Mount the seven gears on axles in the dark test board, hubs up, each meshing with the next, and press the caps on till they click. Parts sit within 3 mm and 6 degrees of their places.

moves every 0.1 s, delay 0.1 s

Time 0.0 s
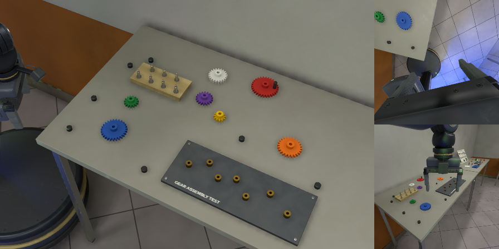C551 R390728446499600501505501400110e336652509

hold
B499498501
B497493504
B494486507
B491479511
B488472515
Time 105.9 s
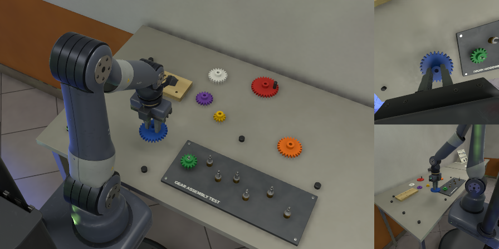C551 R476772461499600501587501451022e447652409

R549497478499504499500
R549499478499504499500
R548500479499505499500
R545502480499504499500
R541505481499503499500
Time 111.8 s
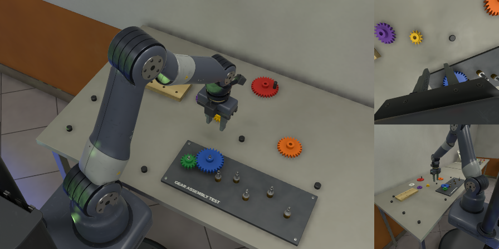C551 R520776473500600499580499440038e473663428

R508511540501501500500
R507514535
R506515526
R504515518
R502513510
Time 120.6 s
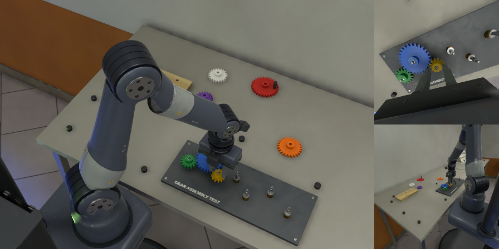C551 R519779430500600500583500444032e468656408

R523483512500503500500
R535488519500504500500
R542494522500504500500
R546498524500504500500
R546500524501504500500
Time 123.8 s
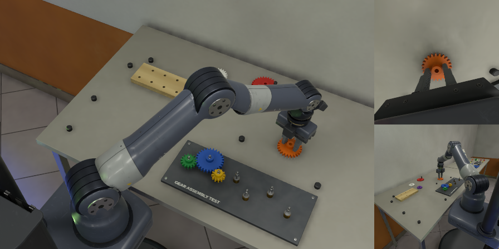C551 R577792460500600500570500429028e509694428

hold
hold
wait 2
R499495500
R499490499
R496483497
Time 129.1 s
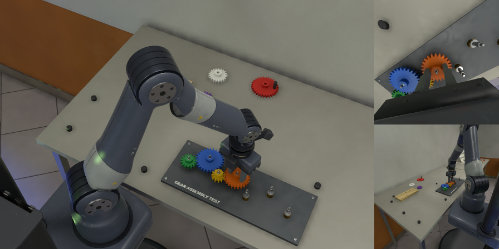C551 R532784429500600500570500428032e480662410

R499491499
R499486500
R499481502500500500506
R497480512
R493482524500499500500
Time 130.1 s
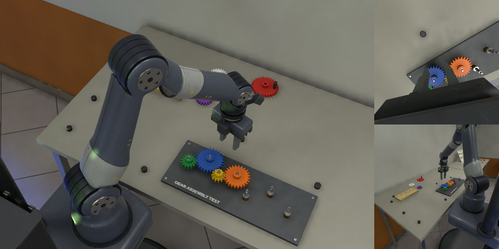C551 R526772455500600500573500432038e472660418

R486500548501498500500
R486502548501497500500
R487503547
R487505548500498501500
R487506548500497501500
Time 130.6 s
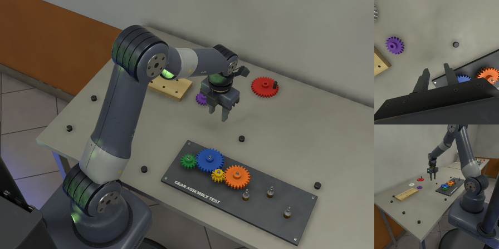C551 R519774481500600499576500435038e473665431

R487508548501497500500
R488509546501498500500
R489512542501498500500
R490514538501498500500
R492515529501498500500
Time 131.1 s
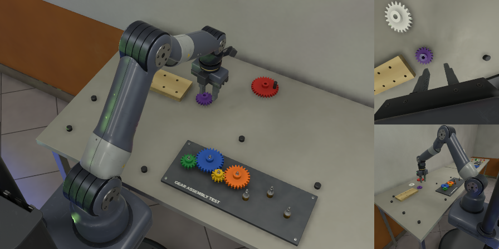C551 R513781507500600500579500438038e474675447

R494515520
R497512511
R499509504
R499505501
hold
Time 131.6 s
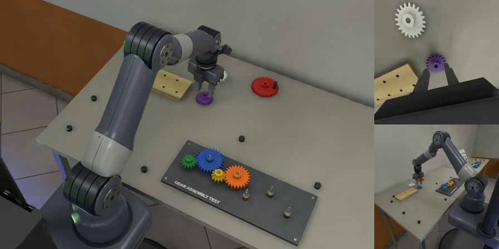C551 R512786512500600500579500439038e475680452

R500499499
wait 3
R500503499
R500507499
R500510499
R500510500500500500494
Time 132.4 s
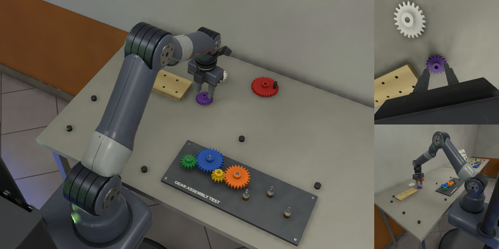C551 R512788512500600500579500439038e476681453

R499508499
R499505499
hold
hold
R500499499500500500468
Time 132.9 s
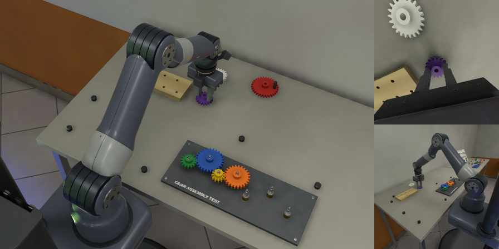C551 R512792512500600500579500439032e476683454

hold
hold
hold
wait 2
R500495499
R500490498
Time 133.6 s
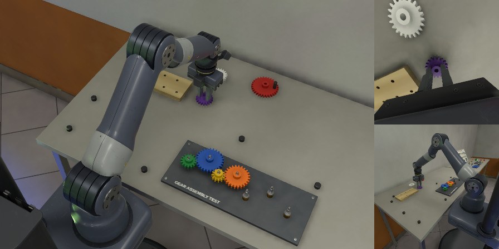C551 R512791512500600500579500439022e476682454

R501483494
R503477487500501500500
R507474475500502500500
R511474462500503500500
R513477453500504500500
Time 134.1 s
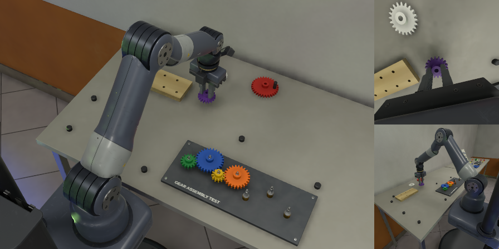C551 R515780502500600500578500437022e474673444

R514481449500504500500
R515485447499504500500
R515488447499504500500
R515491446499505500500
R515493447499505500500
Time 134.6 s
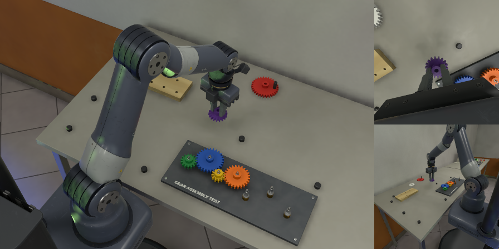C551 R523772471500600500571500430022e473663427

R515494446500504500500
R515494446500504500500
R515496447499504500500
R515498447499504499500
R515500446499505499500
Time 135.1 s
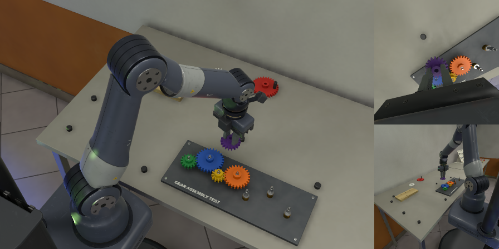C551 R530770444500600501566501425022e472658412

R515501447499505500500
R514504451499504500500
R513506455499503500500
R511508463500503500500
R508509472
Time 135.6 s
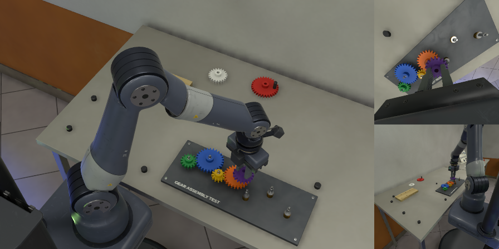C551 R536772419500600501561501420022e474658403

R505508483499501499500
R502507491499501499500
R501505497
R500503499
hold
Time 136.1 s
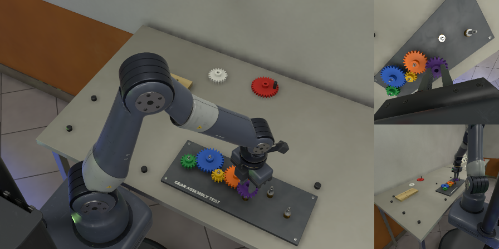C551 R538776414500600500560500420022e477659402

hold
hold
hold
hold
R500500501
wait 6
R500500500
R500502500
R500504500
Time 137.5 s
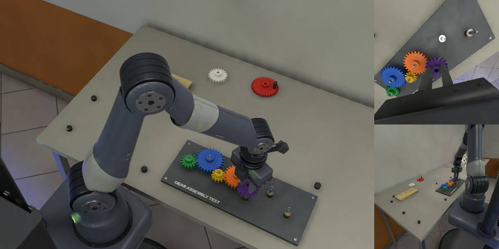C551 R538776414500600500560500420022e477659402

R499506499
R499507499
R500506500
R500506500
R500507500
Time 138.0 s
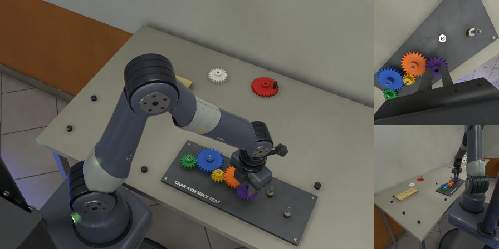C551 R538780414500600500560500420022e480660403

R500507500
R500506500
R499506500
R499506500
R500505500
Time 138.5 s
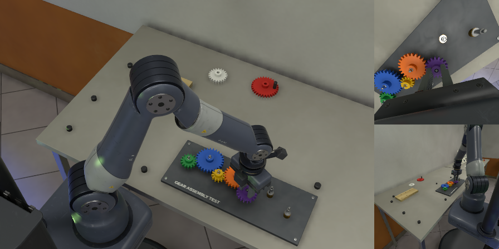C551 R538784414500600500560500420022e482662403

R500503500
hold
hold
R500501500500500500510
hold
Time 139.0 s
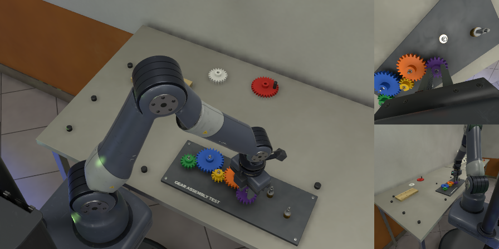C551 R538784414500600500560500420028e483662403

hold
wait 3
R499495499
R499491499
R499485500
R500481502500500500506
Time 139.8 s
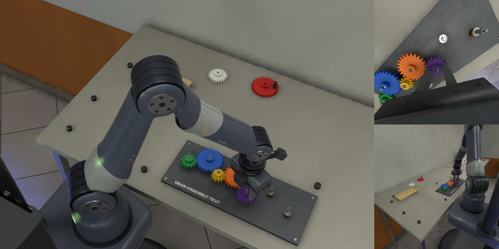C551 R538781414500600500560500420032e480661403

R503479513500501500500
R506480526501502499500
R509484539501504498500
R510489546501505498500
R511492551502505498500
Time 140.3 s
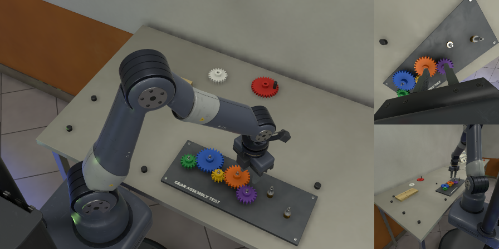C551 R541772427502600501556499417038e478660408

R512494551502505497500
R512496553502505497500
R512498552502505498500
R512498551502505498500
R512499552502505497500
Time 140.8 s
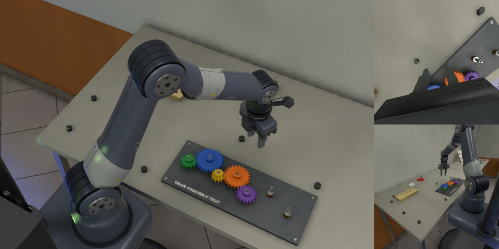C551 R548770455507600503547499412038e483666421

R511500551502504497500
R511501551502504497500
R512502550502505497500
R512502552502505497500
R512503550502505498500
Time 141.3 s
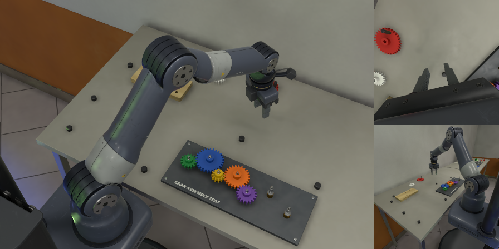C551 R556771486513599504538499408038e489677435

R511505551502505498500
R511507550502505497500
R511507550502505497500
R511509546502504497500
R510511540502503497500
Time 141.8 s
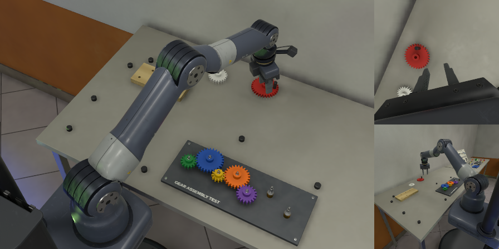C551 R563775514518598505529499404038e495698452

R508512532501503498500
R505513524501502499500
R503511513501501499500
R502508506501501499500
R501504502
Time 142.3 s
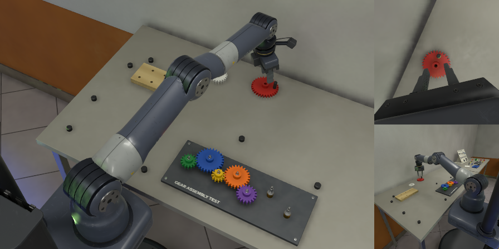C551 R566782525520598505526500403038e498715459

R500502500
hold
hold
hold
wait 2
R499498498
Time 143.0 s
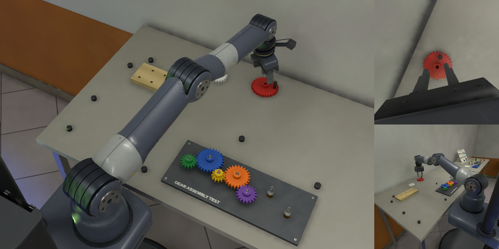C551 R566782525520598505526500403038e498716459

hold
hold
hold
R500503499
R499507500
R499510500
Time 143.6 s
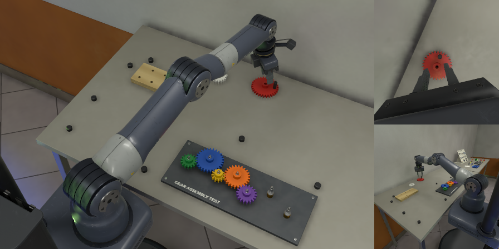C551 R566783525520598505526500403038e498716459

R499512500
R499513499
R500512499500500500494
R500509499
R500506499
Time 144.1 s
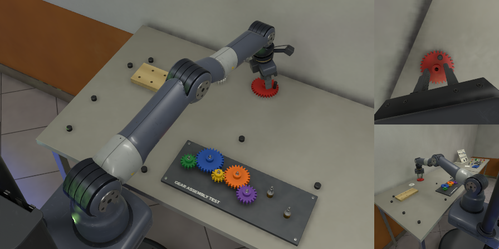C551 R566790525520598505526500403032e498718460

hold
hold
R499499499500500500468
hold
hold
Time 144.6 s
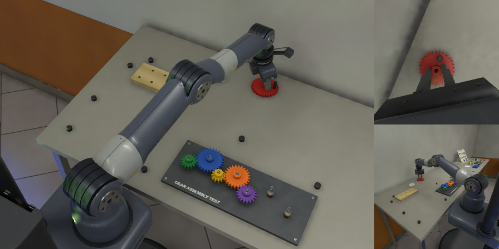C551 R566791525520598505526500403023e498718460

hold
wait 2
R500495499
R500490498
R499482494
R498477488500499500500
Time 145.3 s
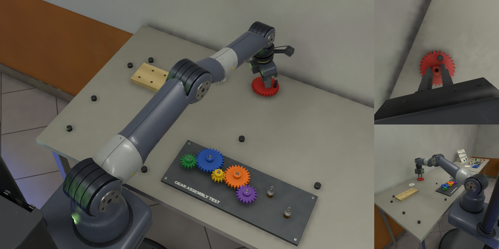C551 R566787524520598505526500403022e498715459

R498473475500498500500
R497474462500497500500
R497476453500496500500
R496481450500496500500
R496485447500496500500
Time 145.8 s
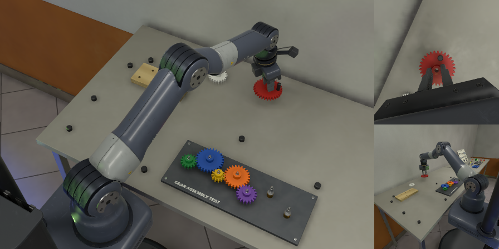C551 R564775504520598507531500405022e494689446

R496488447500496500500
R496490447499496500500
R496491447499496500500
R496493447500496500500
R496494446500496501500
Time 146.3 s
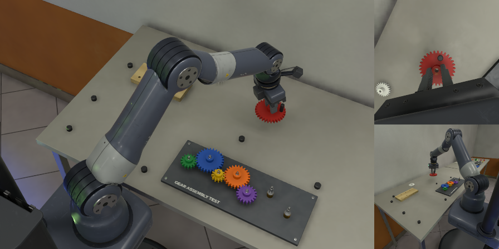C551 R561770473520598509540500408022e488673428

R496495445499496500500
R496496446499496500500
R495497446499496500500
R496499447500496500500
R496501447500496500500
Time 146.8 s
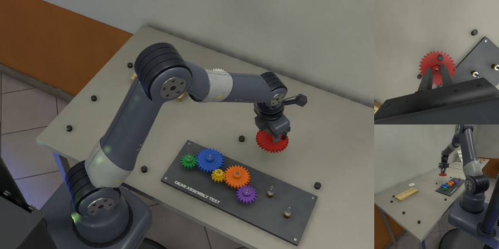C551 R559769444519598510547500412022e483664413

R496502446499496500500
R496503450499496500500
R497506456500497500500
R497508464500498500500
R498509473499498500500
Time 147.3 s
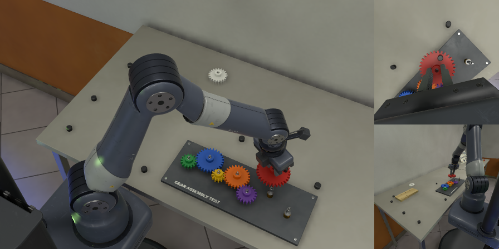C551 R556772420518598512552501415022e481661403

R498508483
R499507492
R500504497
R499502499
hold
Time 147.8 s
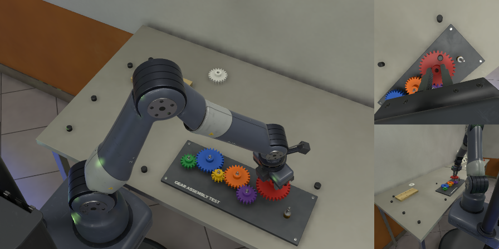C551 R556775417518598511553500415022e483662401

hold
hold
R500500500
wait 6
R499499501
hold
hold
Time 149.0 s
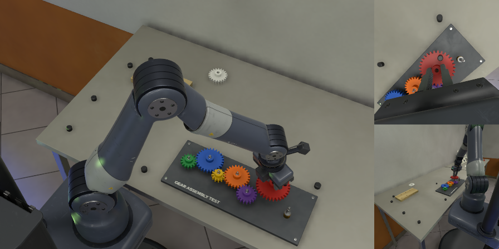C551 R556775417518598511553500415022e483662401

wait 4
R500500500
R500502500
R499504500
R499506500
R500506500
R500506500
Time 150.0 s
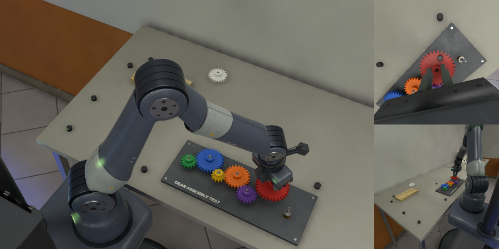C551 R556777417518598511553500415022e484663401

R499506500
R499507500
R500507500
R500506499
R499505499
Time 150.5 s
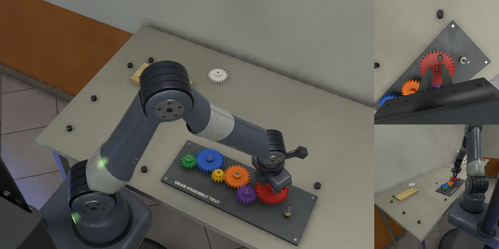C551 R556782417518598511553500415022e487664402

R499505500
R500505500
R500503500
hold
hold
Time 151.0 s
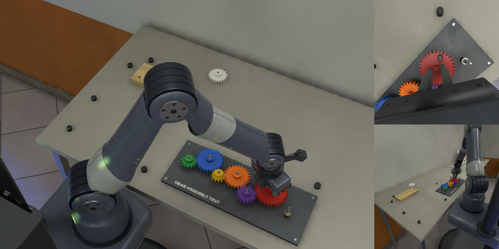C551 R556784417518598511553500415022e488665402

R499501500500500500510
hold
hold
R500499500
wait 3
R500496500
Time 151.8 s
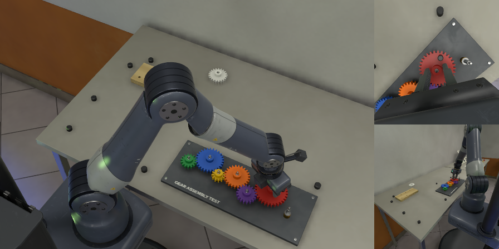C551 R556784417518598511553500415032e488665402

R499491500
R499485500
R499481501500500500506
R497478511
R493477524499498501500
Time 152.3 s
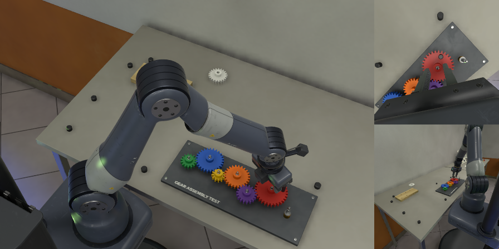C551 R556776419518598511553500415038e483662402

R489481538499496502500
R487486547499496502500
R486491551498496502500
R485494553498495502500
R485496552499495502500
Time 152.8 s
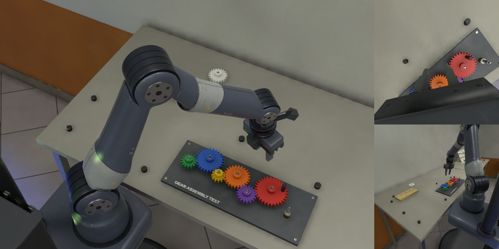C551 R549769444514599509559499419038e478661412

R485497552499496502500
R485499552499496502500
R485500553499495502500
R485501552499495502500
R485502552499496502500
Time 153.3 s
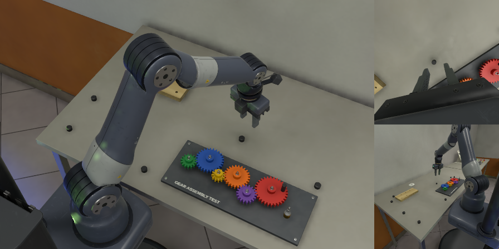C551 R541768475509599506566499425038e479665425

R485503552499496502500
R486504551499495502500
R486505551499495502500
R485506552499495502500
R485507551499496502500
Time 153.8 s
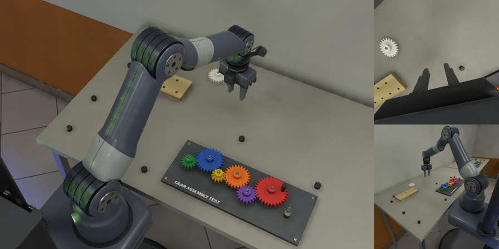C551 R535771501505600504572499431038e481676442

R486508551499496502500
R486510551499495502500
R486512549499495502500
R487515544499496502500
R488516539499497501500
